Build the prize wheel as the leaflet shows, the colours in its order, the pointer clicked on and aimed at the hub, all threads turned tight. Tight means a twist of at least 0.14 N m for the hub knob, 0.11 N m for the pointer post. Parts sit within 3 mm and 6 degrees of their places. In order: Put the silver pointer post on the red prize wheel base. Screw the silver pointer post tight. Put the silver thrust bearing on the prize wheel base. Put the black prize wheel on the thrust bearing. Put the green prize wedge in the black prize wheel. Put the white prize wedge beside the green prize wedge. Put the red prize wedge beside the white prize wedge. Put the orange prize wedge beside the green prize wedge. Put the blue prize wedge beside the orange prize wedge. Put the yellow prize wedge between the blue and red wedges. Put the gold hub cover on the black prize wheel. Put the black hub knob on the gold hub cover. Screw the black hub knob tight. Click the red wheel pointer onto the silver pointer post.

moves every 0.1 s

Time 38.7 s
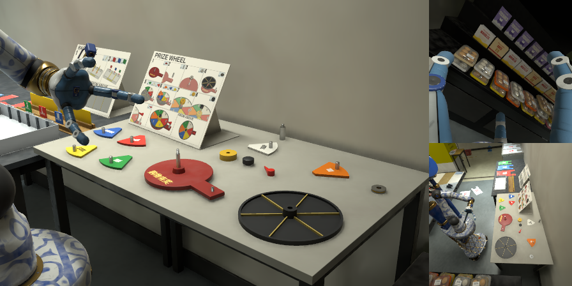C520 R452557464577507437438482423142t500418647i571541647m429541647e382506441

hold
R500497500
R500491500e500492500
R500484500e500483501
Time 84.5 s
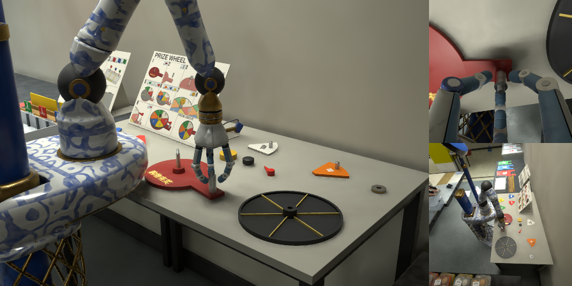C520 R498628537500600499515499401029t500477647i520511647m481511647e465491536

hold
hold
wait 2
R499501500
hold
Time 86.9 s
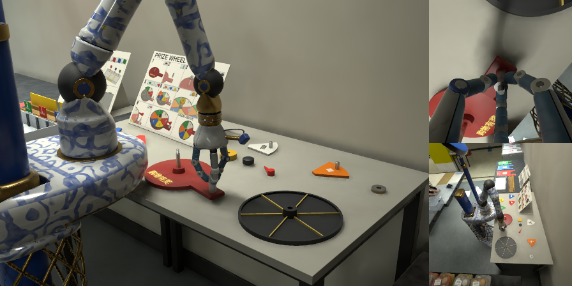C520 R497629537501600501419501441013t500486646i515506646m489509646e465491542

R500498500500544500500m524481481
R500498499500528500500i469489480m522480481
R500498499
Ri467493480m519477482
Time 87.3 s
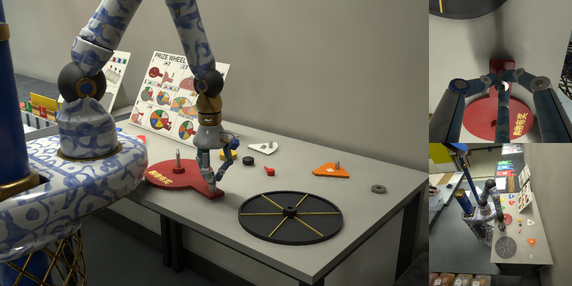C520 R498629538501600501402501480014t500486646i517503646m492511645e465492546

R500498499500500500500
Rt500517490i475491485m517484486
Rt500506497i491498496m505493496
R500497499t500499500i501500500m499500500
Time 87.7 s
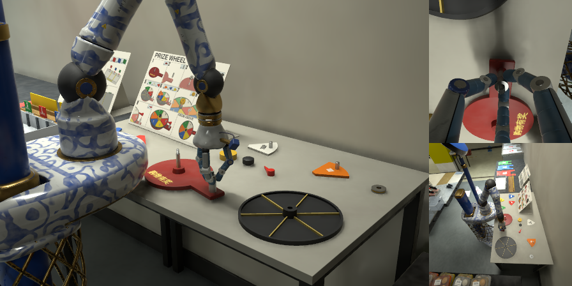C520 R498628538501600501402501480015t500485646i518503646m491511646e465492546

R500496499t500499500i501501500m499500500
R500495499t500499500i501501500m499500500
R499492500t500498499i502501499m499500499
R499486500500498500500t500495499i504504500m495502499
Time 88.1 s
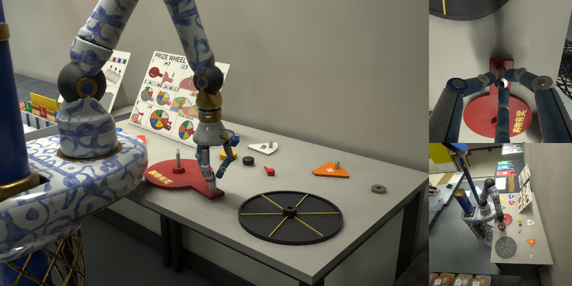C520 R498626537501600501402501479020t500482646i519504646m489512646e462491546

R501471500500492500500t500488500i508508501m487504500
R503458502499484500500t500484501i511511501m483505501
R511454505499477501500i509509500m485504501
R522458509499473501500t500493500i505506500
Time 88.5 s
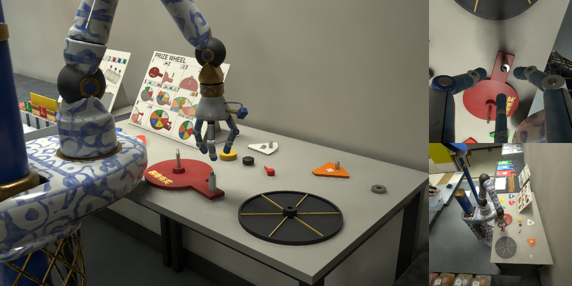C520 R501608539501600501411501455050t500467647i529515647m473517647e449484542

R535470514499471501500
R543483518499470501500
R546495520499472501500
R544502519500476500500e531516510
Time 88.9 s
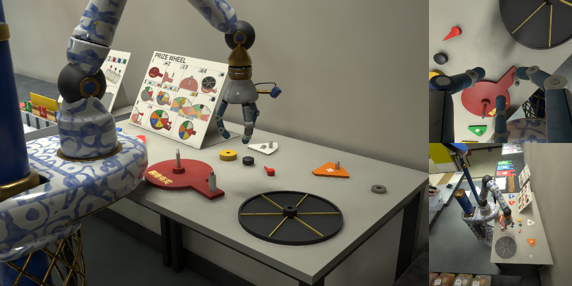C520 R519602547499600500437499422053t500465647i530517647m470518647e454487546

R531506513500484500500e525513505
R518508507501491499500
R508506503
hold
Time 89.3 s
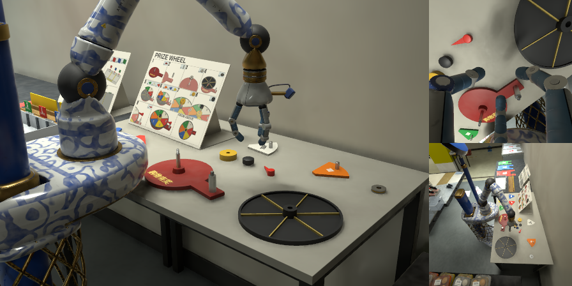C520 R526605550500600500447500415053t500465647i530517647m470518647e462491547

R500500500500500500500
hold
hold
hold
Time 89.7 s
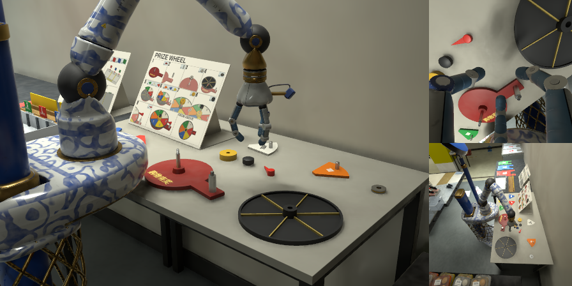C520 R526605550500600500447500415053t500465647i530517647m470518647e463491548

B500494500
B500485500
B501474500
B501465500
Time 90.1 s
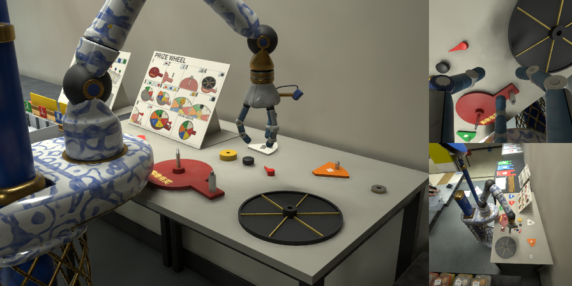C520 R532605545500600500447500415053t500465647i530517647m470518647e467491544

B501458500
B500453500
B501450500
B501450499
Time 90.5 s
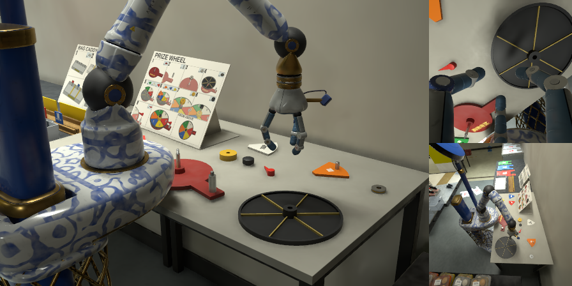C520 R547605531500600500447500415053t500465647i530517647m470518647e482491531

B501453499
B501459500
B501466500
B500476500
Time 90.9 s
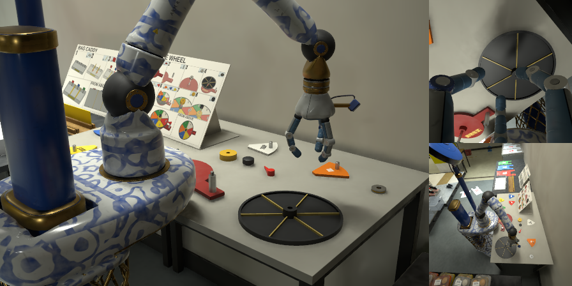C520 R560605520500600500447500415053t500465647i530517647m470518647e496491519

B500487500
R498499501
hold
hold
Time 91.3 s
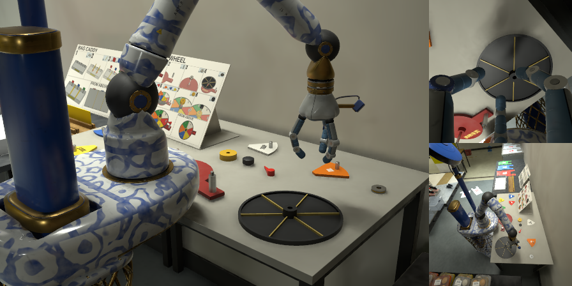C520 R561605519500600500447500415053t500465647i530517647m470518647e498491517

hold
hold
hold
R506495503501498497500
R514491507502495493500
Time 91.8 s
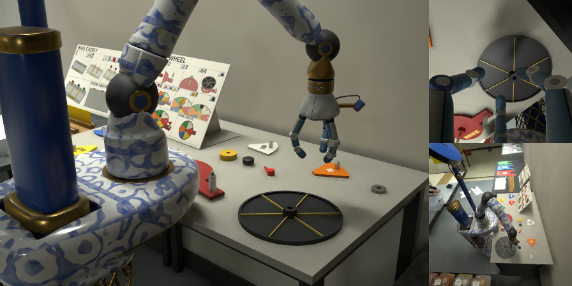C520 R563604520501600501448501415053t500465647i530517647m470518647e498491517

R528492514503491486500
R542496521503486479500
R551499526501482476500
R553501527500480477500
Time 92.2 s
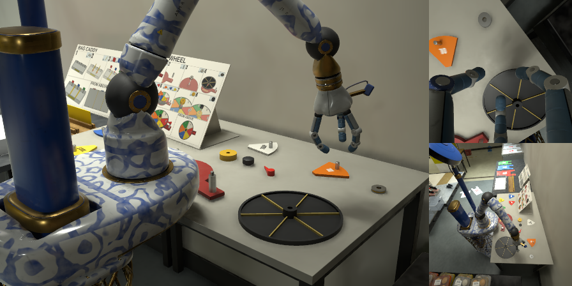C520 R579602528526596507468516407054t500465647i530517647m470518647e499492517

R554508527497478485500
R552517526493478494500
R546532524491478505500
R538544519489479514500
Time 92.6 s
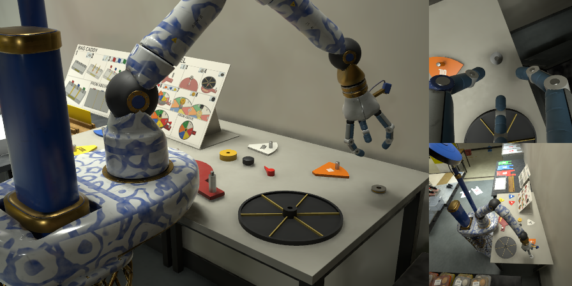C520 R601609540531594509500510400054t500465647i530517647m470518647e515505522

R527552512490481520500
R516553508492484521500
R507541503495489516500
R502527501497494509500
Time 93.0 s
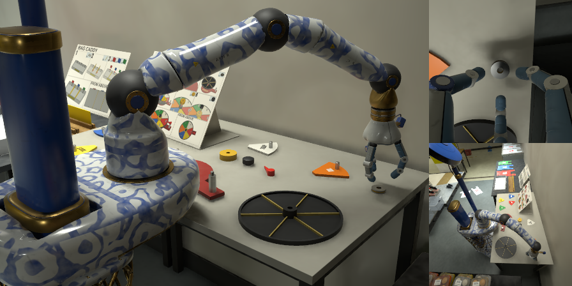C520 R608630543502600501523500403054t500465647i530517647m470518647e534536526

R500513500499497503500
hold
hold
hold
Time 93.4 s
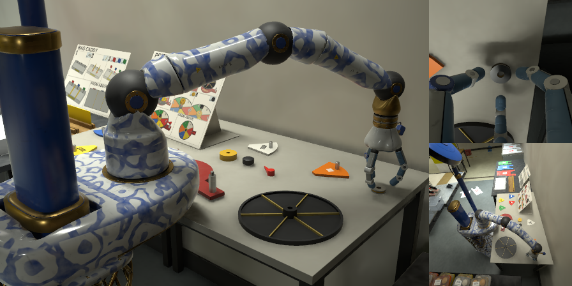C520 R608633543499600500525500403054t500465647i530517647m470518647e535541526

hold
hold
R501499500
hold
R501500500
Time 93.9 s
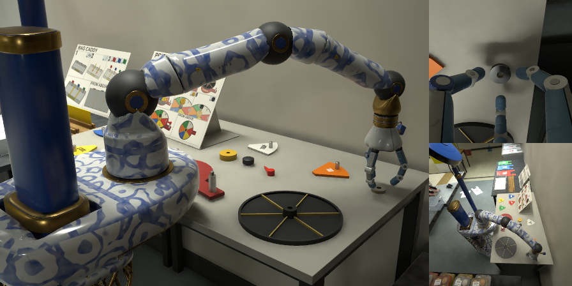C520 R608633543499600500525500403054t500465647i530517647m470518647e535541526

hold
hold
R500503500
R500507501501500500500
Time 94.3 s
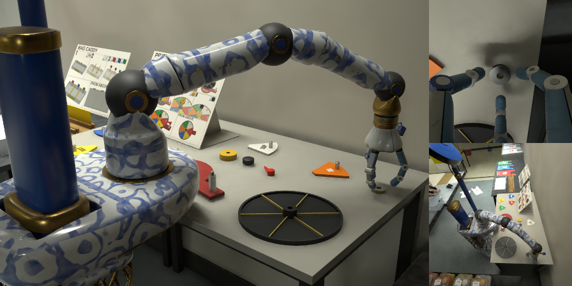C520 R608634543499600500525500403054t500465647i530517647m470518647e535541526

R500510501
R500510500
R500509500
R500507500
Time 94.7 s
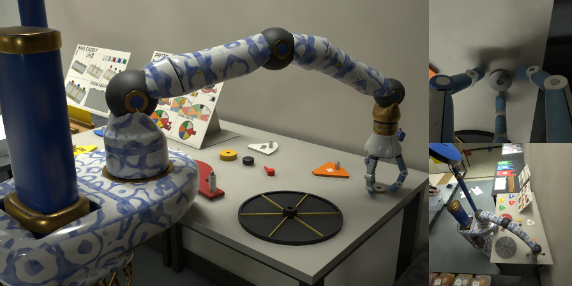C520 R609638544499600501525501403054t500465647i530517647m470518647e536544526

hold
hold
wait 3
R499500500
hold
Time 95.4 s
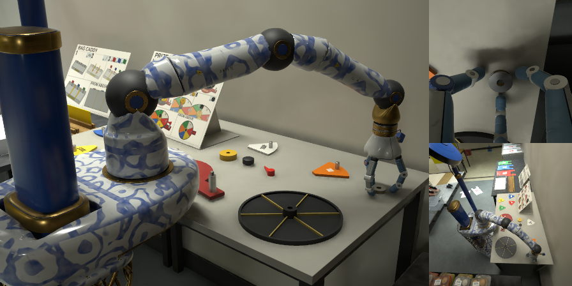C520 R608639544499600501525501403054t500465647i530517647m470518647e536544526

hold
Ri500501500
hold
Rt500503500i497499500m502498500
Rt500505500i495497500m504497500
Rt500505500
Rt500505500i495497500m504497500
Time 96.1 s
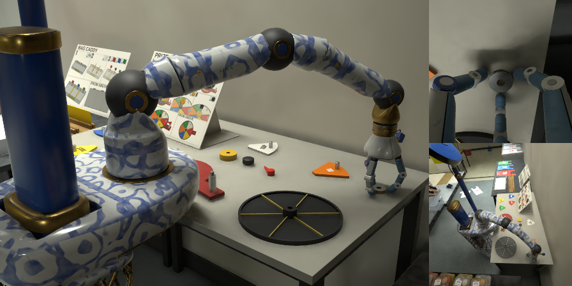C520 R608639544499600501525501403045t500470647i526515647m473515647e536544526

Rt500505500i495497500m504498500
Rt500505500i495497500m504498500
Rt500505500i495497500m504498500
Rt500505500i495497500m504498500
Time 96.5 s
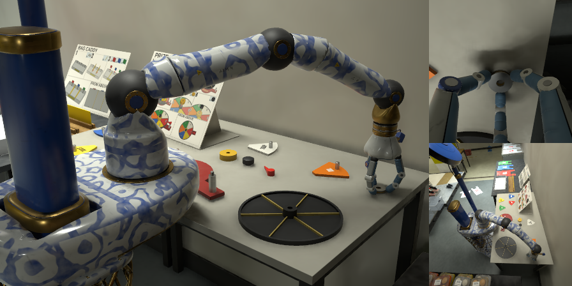C520 R608639544499600501525501403034t500475647i522513647m478513647e536544526

Rt500499500i499500500m504498500
Rt500502499i497498499m501499499
Rt500505498i493496497m505497498
Rt500509497i489493495m509495496
R500499500t500510496i487492494m511494495
R500491500
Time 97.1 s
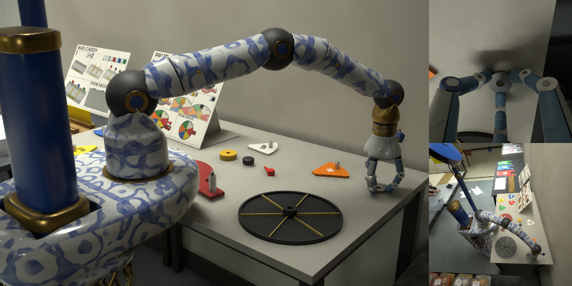C520 R608639544499600501525501403031t500477646i520512647m479512646e536544526

R498480501500499501500i489493495
R491465503500494501500
R483454507500490500500
R469454513500487500500e478448501
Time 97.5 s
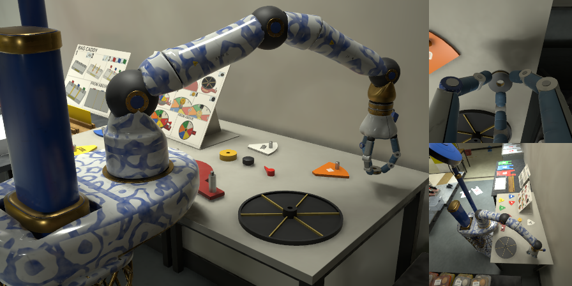C520 R603623546499600501535501406031t500477646i520512647m480512646e532532526

R457463519500484501500
R450473523500482501500
R445481525500482501500
R443489525499481501500
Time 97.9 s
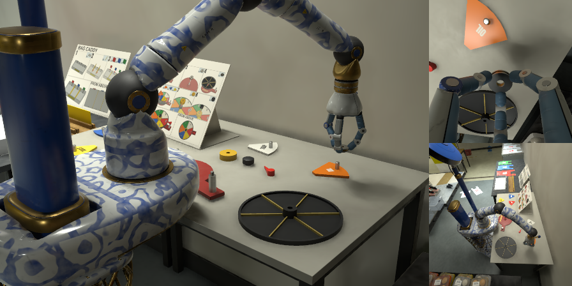C520 R581613555500600501558501419031t500477646i520512647m480512646e518511527

R442494526499479501500i489492495m509493496
R442497526500478501500
R441499526500478501500
R441500526500478501500
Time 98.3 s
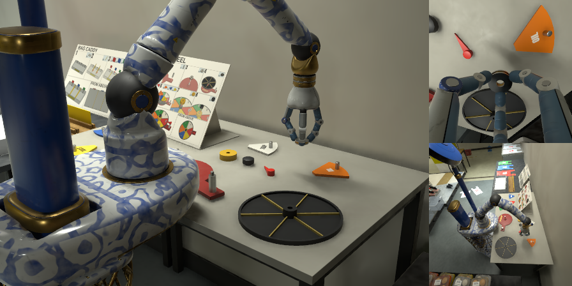C520 R556612566500600500581500441031t500477646i520512647m479512646e505500529

R442500527500479501500
R442499526499479501500
R442499525499479502500
R442500526500480501500e481492503
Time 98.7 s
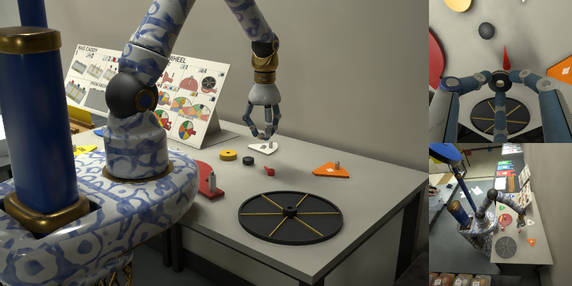C520 R534612575499600499594500466031t500477646i520512647m479512646e494494531

R443500526500481501500
R443500526500482501500
R442500526500483501500
R444501525500485501500
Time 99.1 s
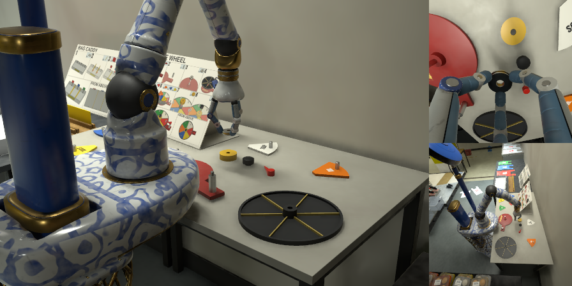C520 R505612587499600499600501495031t500477646i520512647m479512646e485491534

R449502523500487501500
R463506516500491501500
R480508509500495501500
R492506504
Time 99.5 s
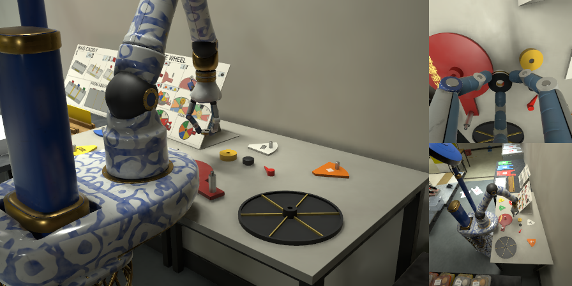C520 R492615592499600498600501507031t500477646i520512647m479512646e480492539

hold
R500499499501500500500
R500499499
hold
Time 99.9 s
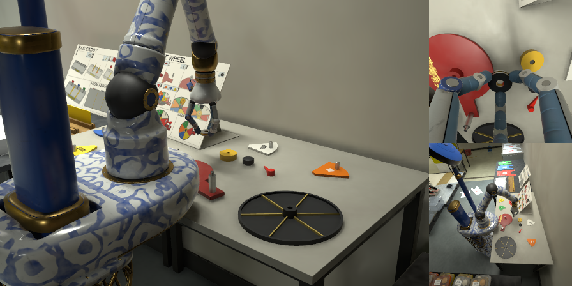C520 R492615592499600499600501507031t500477646i520512647m479512646e480492539

B499500500
B491500500
B476500500
B461500500
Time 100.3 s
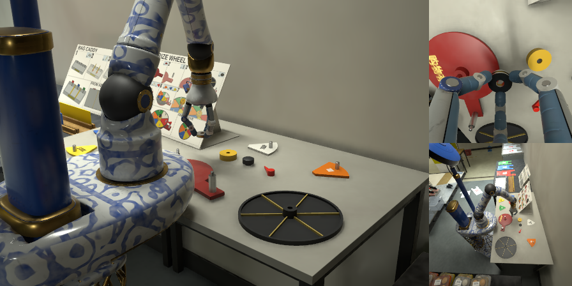C520 R487615587499600499600501507031t500477646i520512647m479512646e477492535

B453500500
Ri490491495 B451500500
B455500500
B465500500
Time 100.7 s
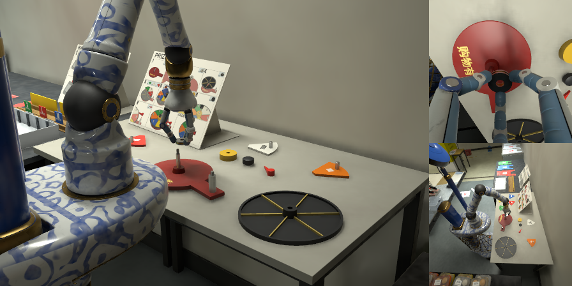C520 R474615572499600499600501507031t500476646i521511647m480512646e464492520

B482500500
hold
hold
hold
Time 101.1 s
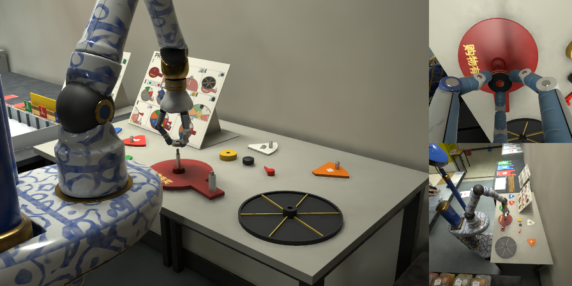C520 R472615570499600499600501507031t500476646i521511647m480512646e461492517

hold
hold
hold
R500500498
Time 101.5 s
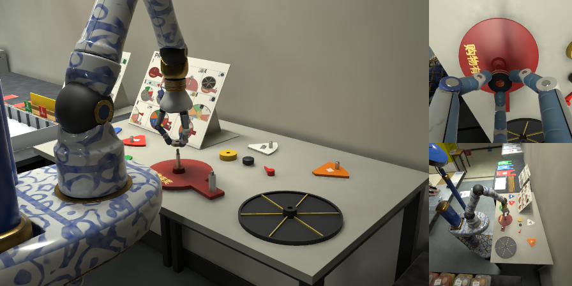C520 R472615570499600499600501507031t500476646i521511647m480512646e461492517

R500502496
R500503496
R500502496
R500501497
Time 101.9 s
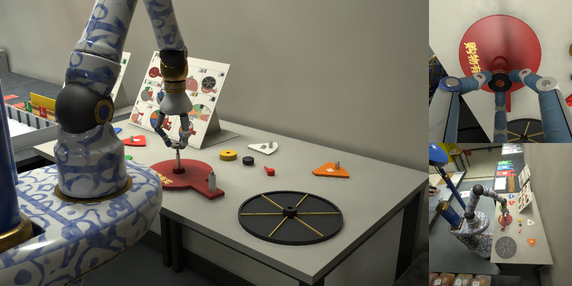C520 R472616569499600499600501507031t500476646i521511647m480512646e461492517

R500501499
R500503500m508493496
R500504500
R500505499
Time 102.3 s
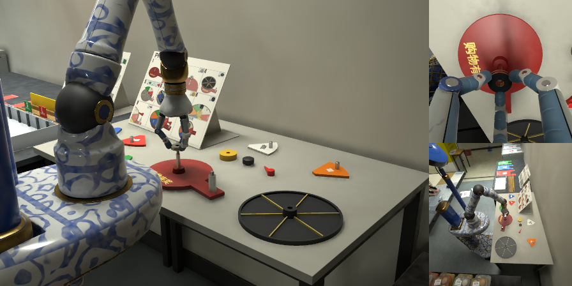C520 R472617568499600499600501507031t500476646i521511647m479511646e461493517

R500506500
R500506500
R500505500
R500505500
